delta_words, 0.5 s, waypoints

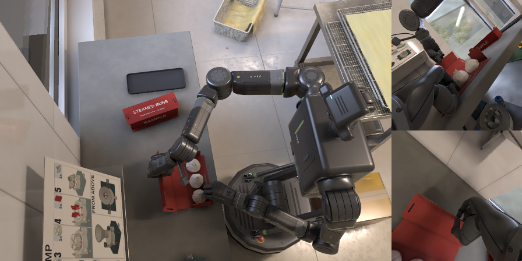R -96 1333 419, 7 100 1, -98 7 -16, 0, tips 18 39 102, 19 57 103, 6 43 66, -10 40 60, -21 40 54. L 82 1435 397, -64 74 20, 66 66 -35, 0, tips 21 -44 81, 16 -53 126, 6 -43 74, -10 -40 67, -22 -39 60. Base. Camera 1443, 2 91 42, 100 -3 0

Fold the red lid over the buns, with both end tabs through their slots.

R right 16 up 7 away 3 tipaway 0t499498503i500499503m500501497r500502497l500501497 L left 1 down 9 tipright 1t500500500i501508497m500500500r500500500l500500500 B500500500
